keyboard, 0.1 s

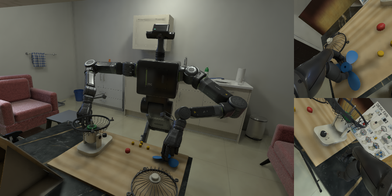R -351 458 888, 1 100 0, 0 0 -100, 38, tips 15 20 124, 23 73 125, 6 73 125, -10 40 66, -22 39 60. L 134 478 651, 0 100 0, 52 0 86, 30, tips 14 -22 124, 24 -69 125, 6 -66 125, -9 -41 64, -21 -39 57. Base. Camera 1267, 2 28 96, 100 -6 0

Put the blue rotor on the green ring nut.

L> r4 x15 middle 0 1 -1 ring 0 0 -1 little 0 -1 -1
